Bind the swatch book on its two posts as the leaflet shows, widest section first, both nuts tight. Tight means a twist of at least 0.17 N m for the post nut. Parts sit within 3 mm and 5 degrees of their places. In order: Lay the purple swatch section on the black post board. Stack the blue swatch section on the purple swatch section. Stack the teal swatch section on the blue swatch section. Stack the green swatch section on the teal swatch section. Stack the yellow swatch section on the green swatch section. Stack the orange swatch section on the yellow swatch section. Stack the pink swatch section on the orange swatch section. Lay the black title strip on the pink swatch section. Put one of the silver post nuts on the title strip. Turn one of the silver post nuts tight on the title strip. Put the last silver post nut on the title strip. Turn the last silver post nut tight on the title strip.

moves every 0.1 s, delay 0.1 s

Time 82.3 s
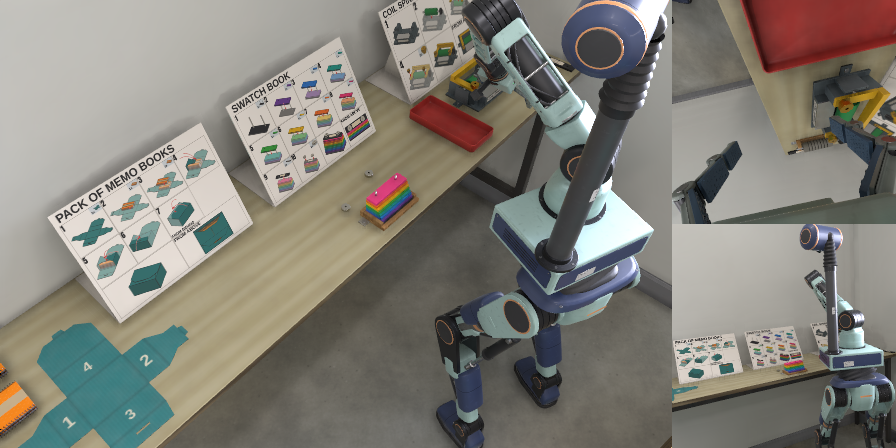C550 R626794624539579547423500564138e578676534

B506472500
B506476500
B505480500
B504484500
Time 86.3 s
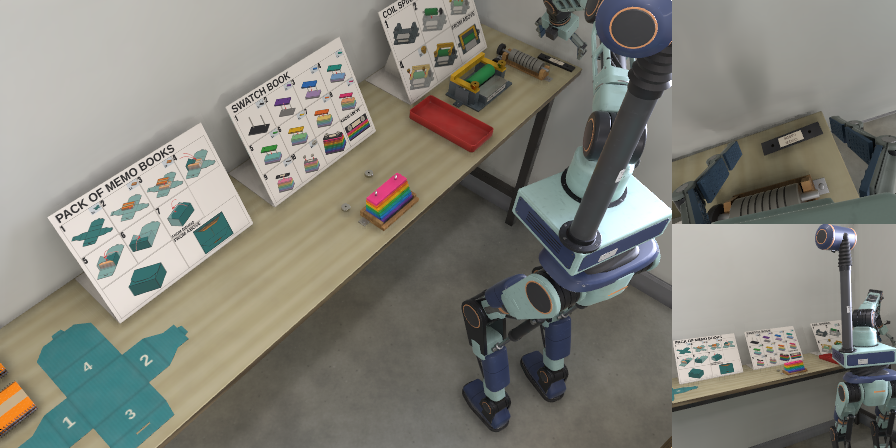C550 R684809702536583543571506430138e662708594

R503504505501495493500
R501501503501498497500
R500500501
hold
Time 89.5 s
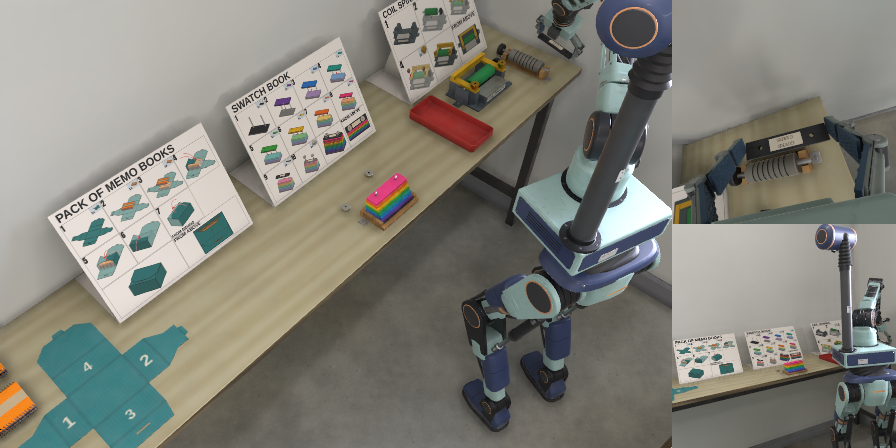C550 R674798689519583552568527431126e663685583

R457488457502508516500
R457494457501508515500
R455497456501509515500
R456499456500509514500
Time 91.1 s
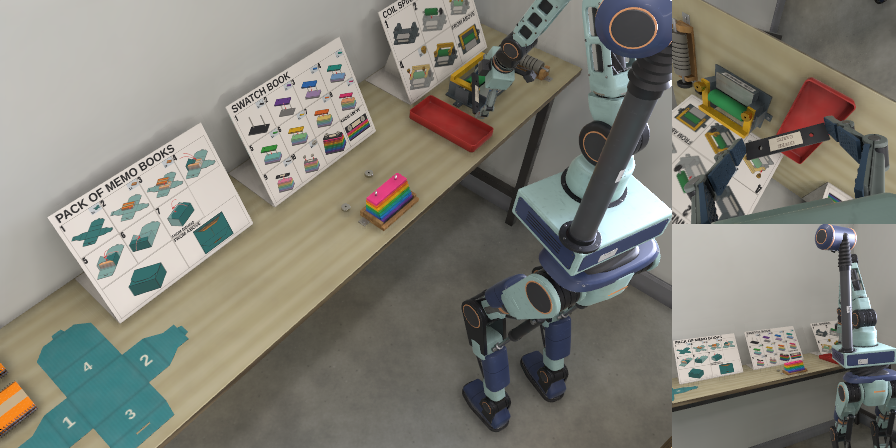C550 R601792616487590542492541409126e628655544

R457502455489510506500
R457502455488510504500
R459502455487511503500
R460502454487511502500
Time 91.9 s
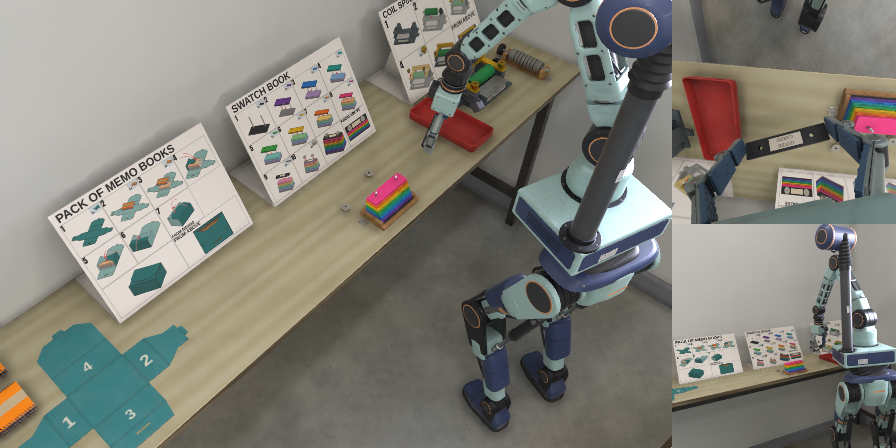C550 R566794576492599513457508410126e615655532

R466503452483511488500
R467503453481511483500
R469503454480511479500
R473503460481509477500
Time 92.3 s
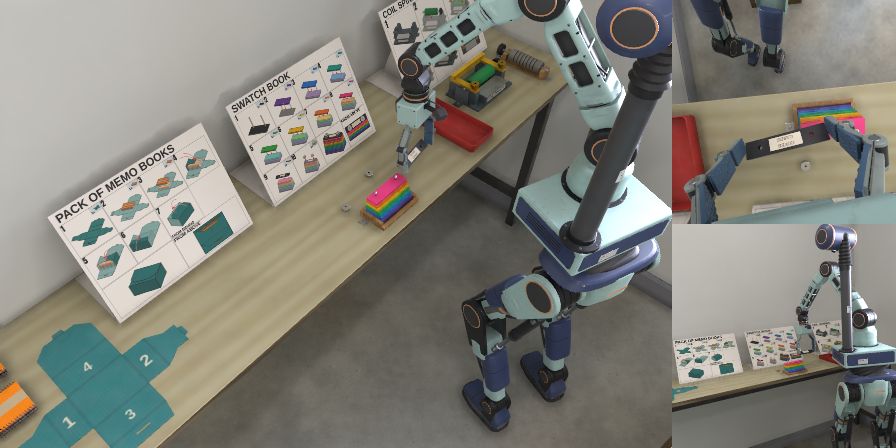C550 R551795556513598487442497418126e601663533

R476503465483508478500
R481503474486506482500
R487502481489504485500
R492502488493503490500
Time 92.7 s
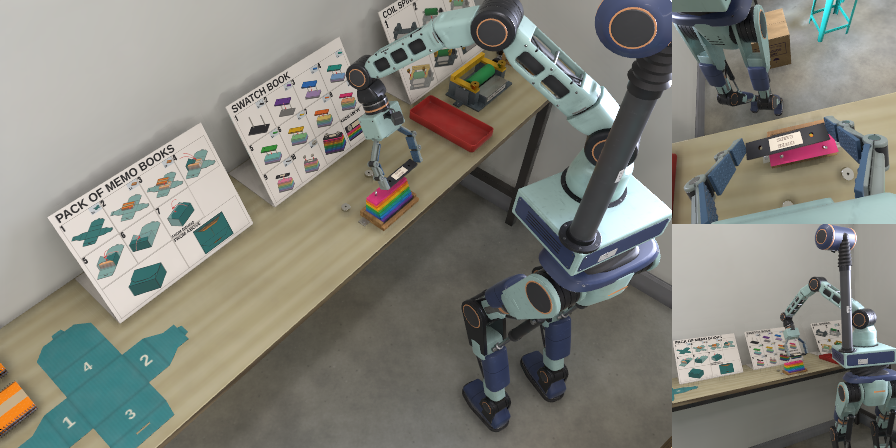C550 R541795542539584463433499426126e582683538

R495502493496502494500
hold
hold
hold
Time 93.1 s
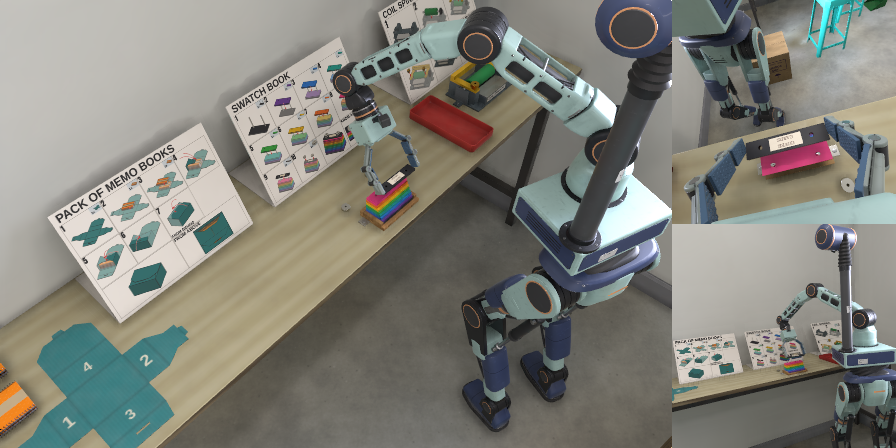C550 R540796539545579458431500427126e576692540

hold
R498501502
R495503503
R491507505
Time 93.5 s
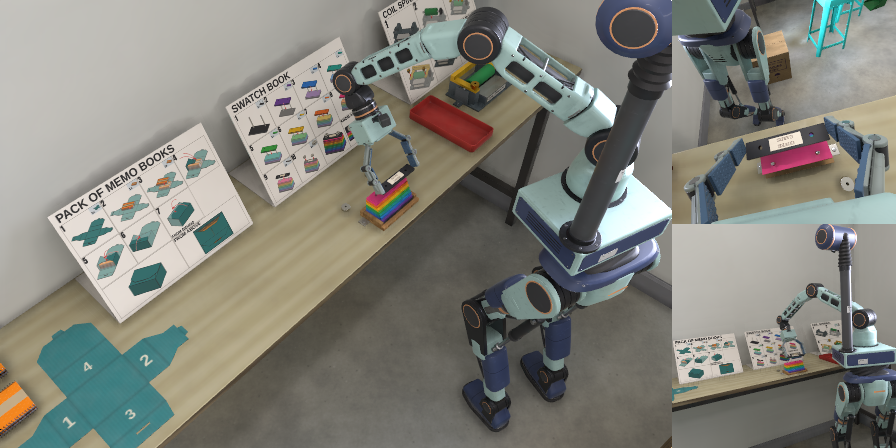C550 R539796539545579458431500427126e576692540

R488510507500500499500
R489510507
R492508505
R496505503
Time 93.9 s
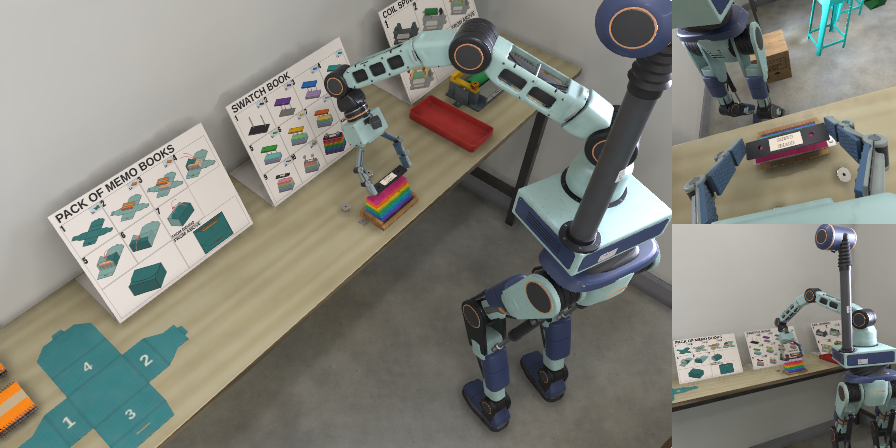C550 R535800542546578458431501427126e573700541

R499504501
R500505500
R500505500
R500504500
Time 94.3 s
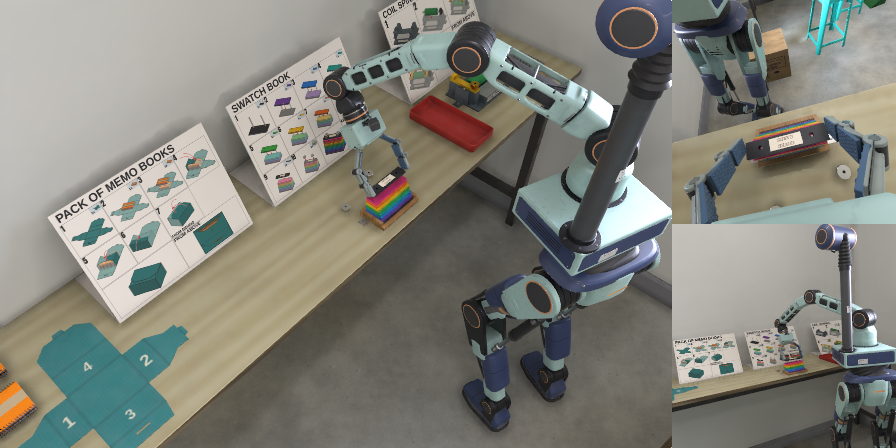C550 R534802542546579458431501427126e572702542

R500503500
R500501500
hold
hold
R500502500
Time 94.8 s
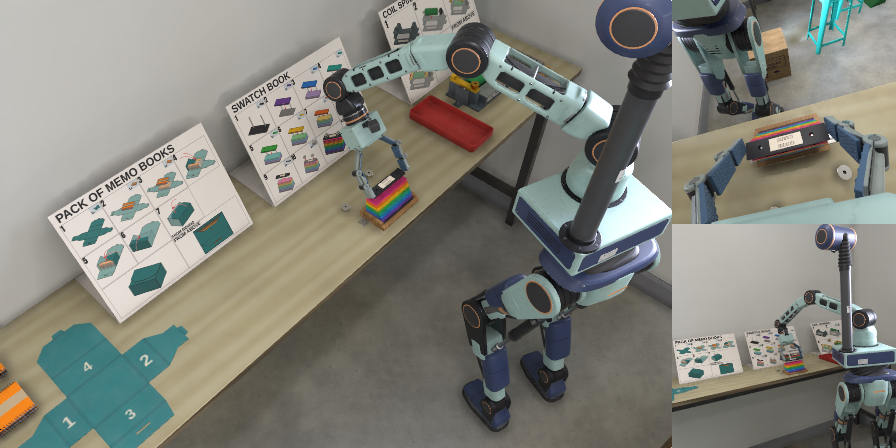C550 R534803542545579458431501427126e572703542

R500503500
R500506500
R500507500
R500505500
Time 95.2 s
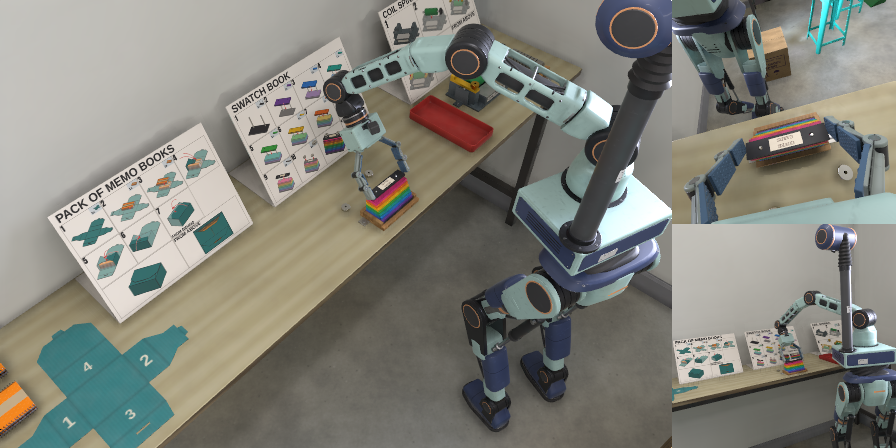C550 R534805542546579458431501427126e572704542

R500503500500500500510
hold
hold
hold
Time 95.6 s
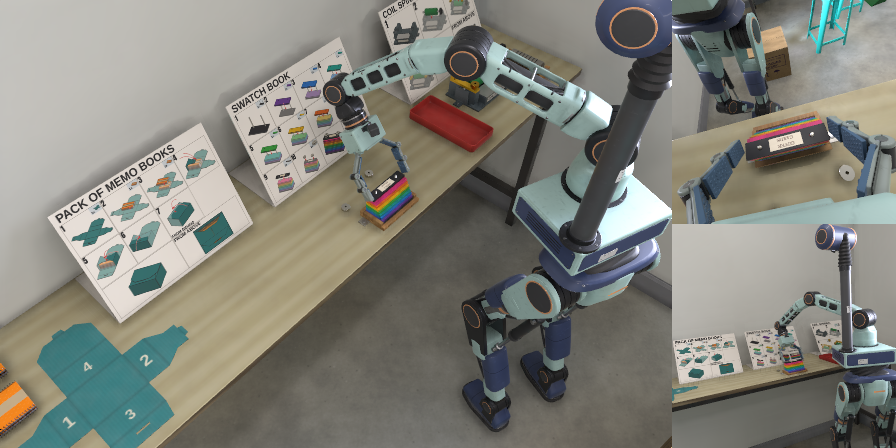C550 R534806542546579458431501427136e571705542

hold
hold
R498496501500499502500
R496490501501498505500
R493481501503495510500
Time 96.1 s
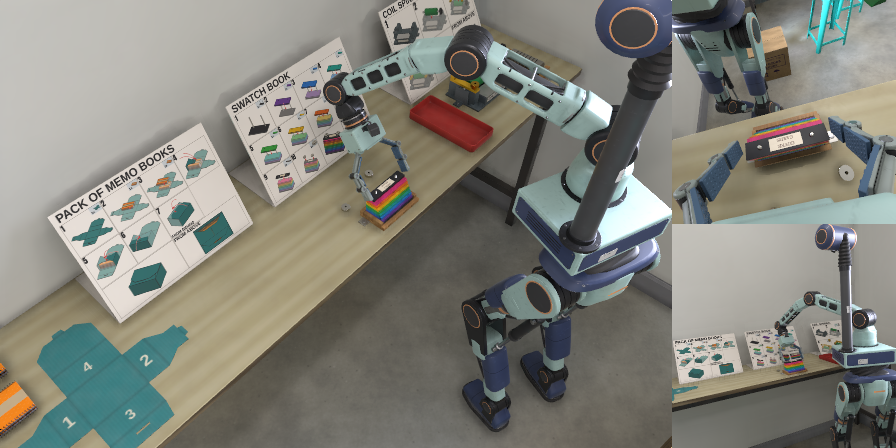C550 R534805542545579458432500427136e572704542

R489476501504491514460
R484477498505487519460
R480485495505484521460
R475494492505479522460
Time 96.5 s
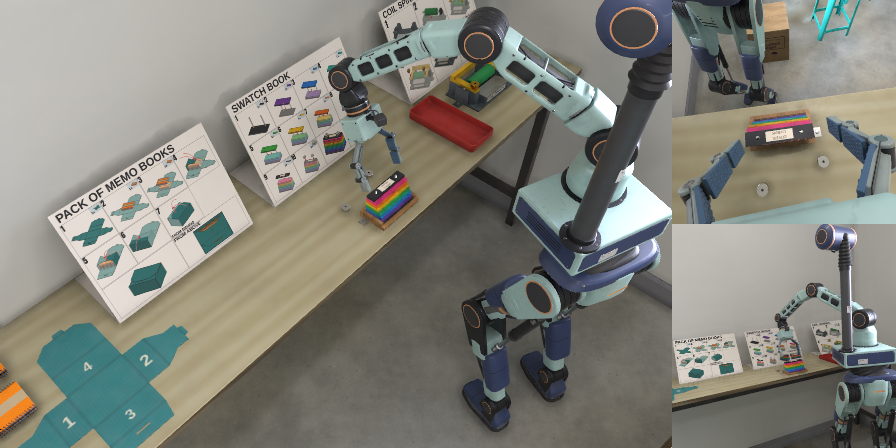C550 R529797542532589468443491419127e577690538

R471503490506475522460
R469509490507473520460
R470512493508472517460
R474516495508472513467
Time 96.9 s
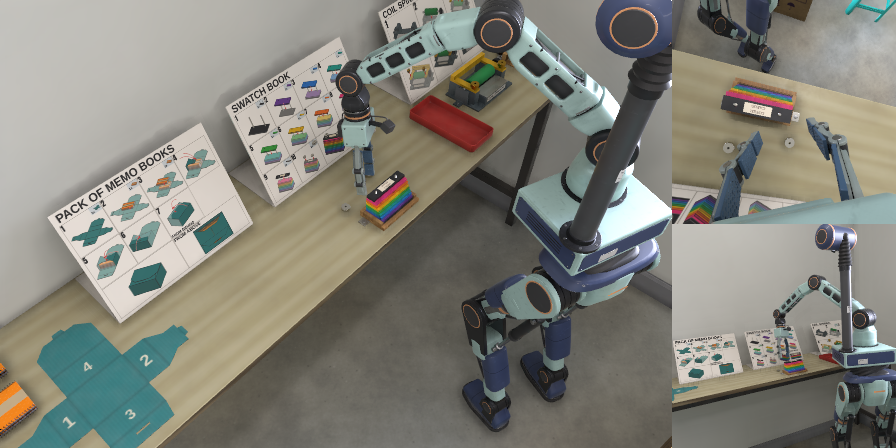C550 R515798538509598485485487402064e581681532

R480518497507474509500
R486519499506478506500
R490516501506483504500
R495512501504488502500
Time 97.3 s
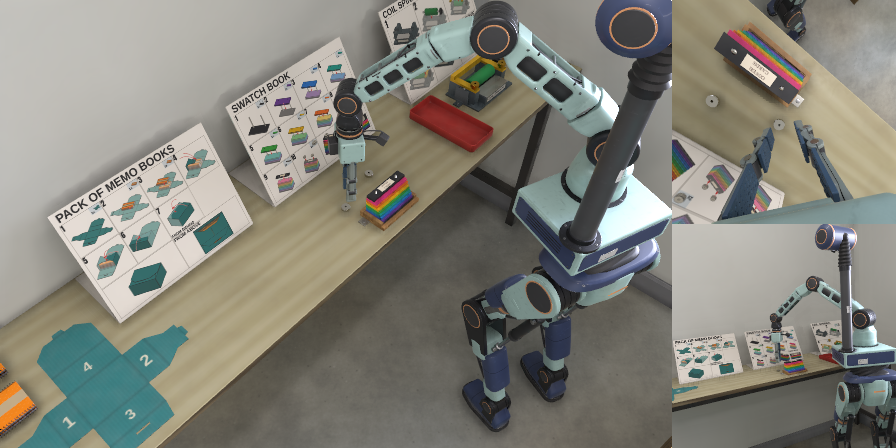C550 R508805537501600495520495402038e579684530

R497507501502493500500
R499503501501497500500
hold
hold
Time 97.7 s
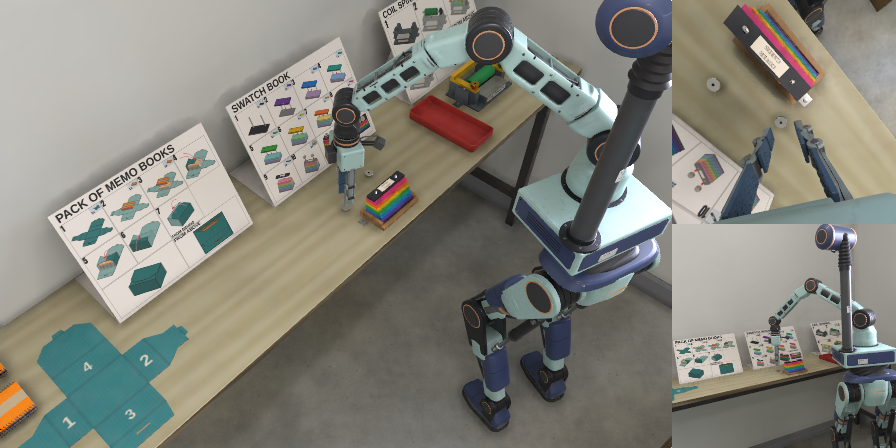C550 R506808538500600499532499405038e577686530

R500502501
R500505502
R501511503
R501516504
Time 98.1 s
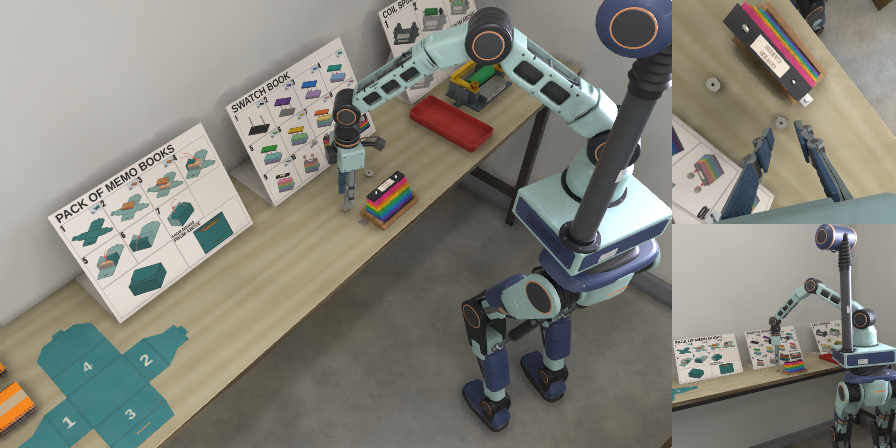C550 R506809538500600500532500405038e577686530

R500518503
R500519502
R500515501
R500511500
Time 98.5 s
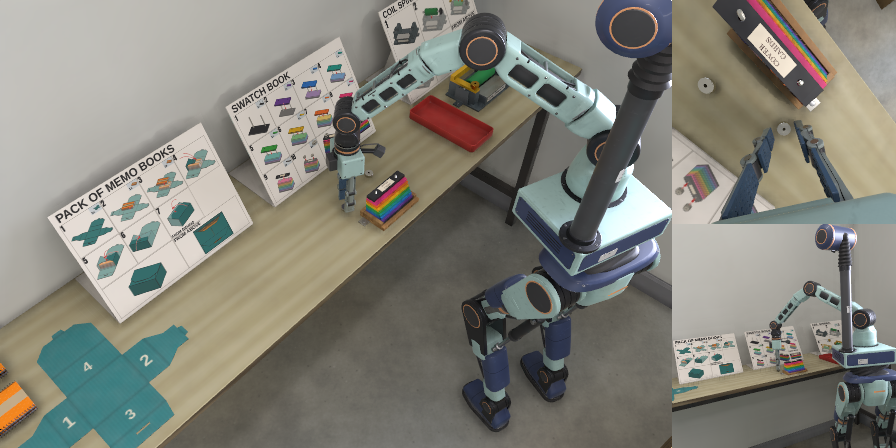C550 R507817539500600500532500405038e574691531

R500507500
R500503500
hold
R500500500500500500473
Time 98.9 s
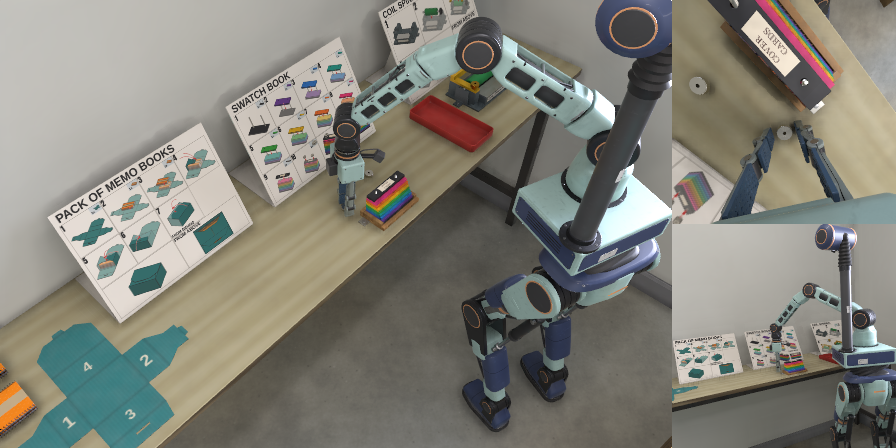C550 R507820539500600500532500405038e573693531

hold
hold
hold
hold
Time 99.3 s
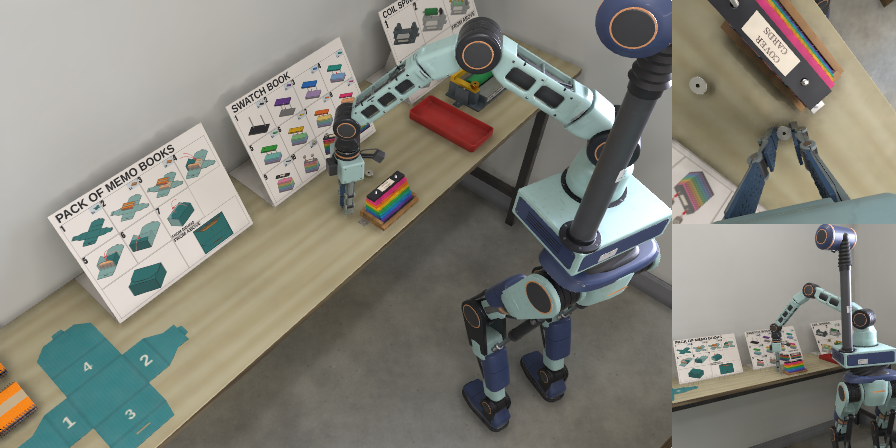C550 R506820539500600500532500405024e573693531

hold
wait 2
R500496500500497501500
R499490500501494501500
R499481501501487501500
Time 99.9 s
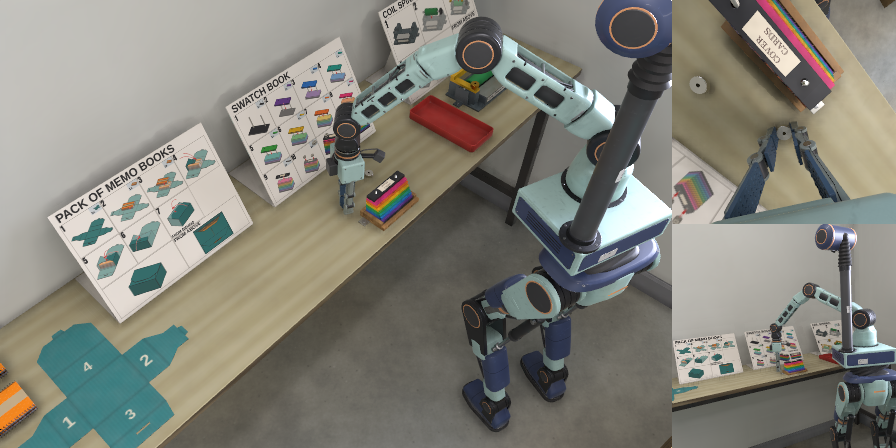C550 R507820539500600500534500406023e573692531

R499475500501480501500
R500470501501474501500
R502469500501468500500
R504470499501465499500
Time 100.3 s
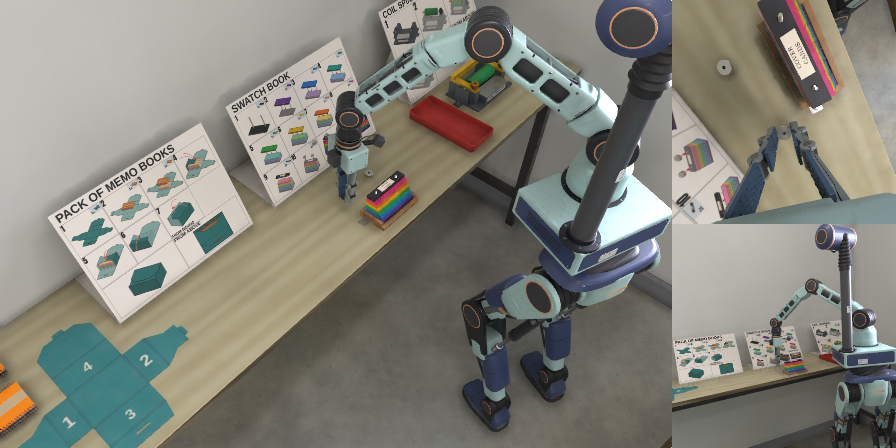C550 R506809539498600501558502419023e578686533

R508472497501464499500
R512477494501464499500
R515481492500464499500
R519486491500463499500
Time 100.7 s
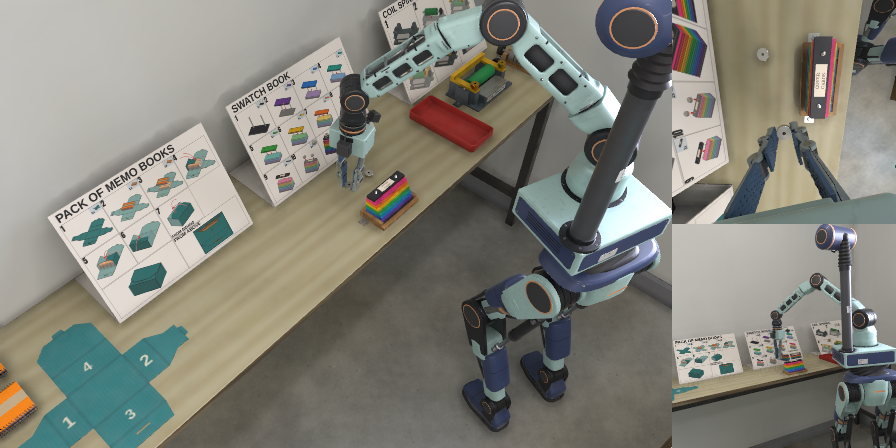C550 R509798538498600501591502460023e584679536

R521491490500464499500
R521495489500466499500e513488502
R520499490500470499500e511491502
R517504493500476499500
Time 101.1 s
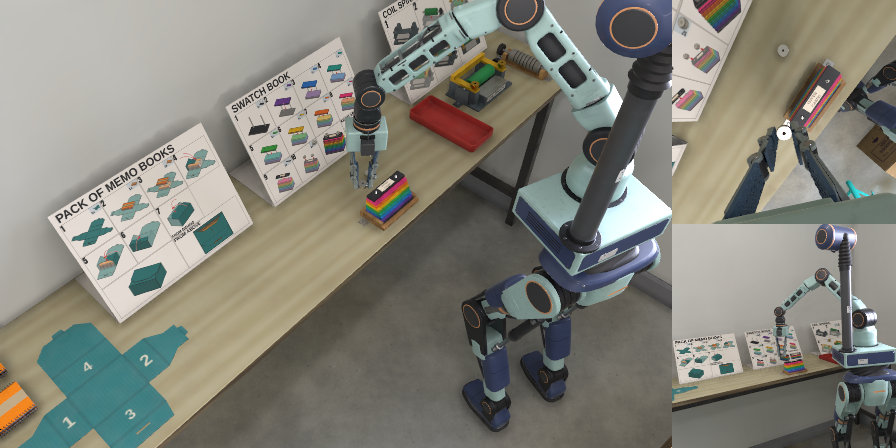C550 R518793534499600500599501513023e591673538

R513506495500480499500
R509506496500486500500
R505505497500492500500
R503503499
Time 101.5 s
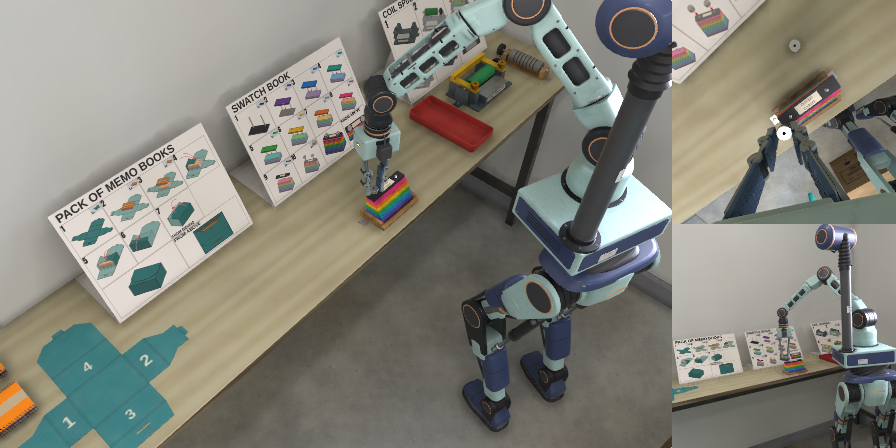C550 R524795531500600500591500542023e594672540

hold
hold
hold
R500501502
R501502505
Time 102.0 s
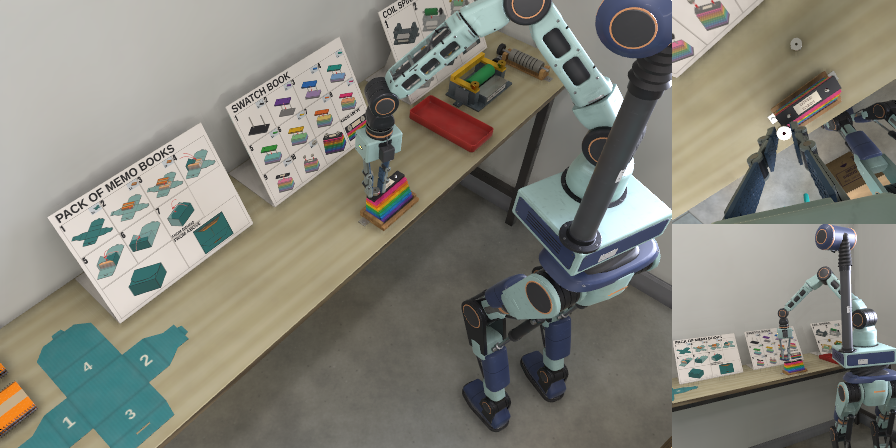C550 R525796531500600500589500545023e594672540

R502503509
R502505512
R502505510
R502504507
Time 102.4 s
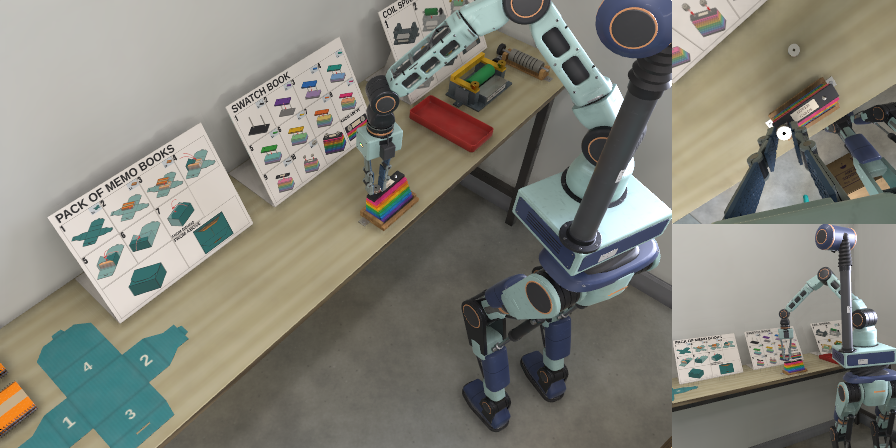C550 R525797535500600500589500545023e594672542

R501502504
R500502502
R500504501
R500505500
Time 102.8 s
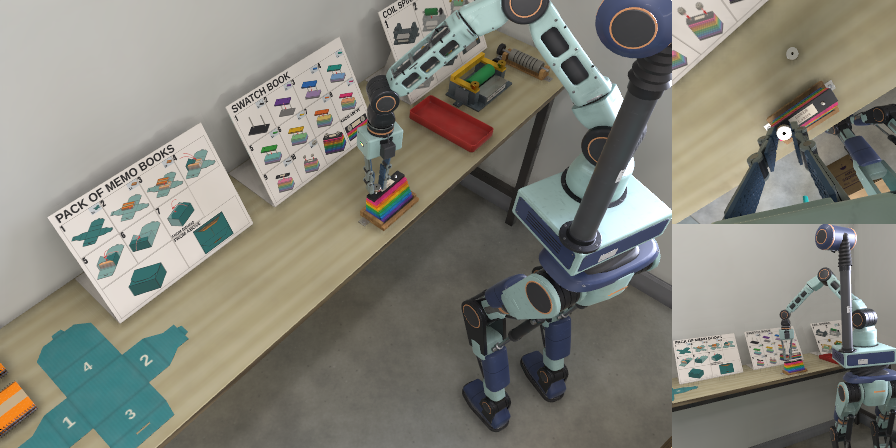C550 R526799536500600500589500545023e594673543

R500504499
hold
hold
R499503500500514500500
R499502501500529500500
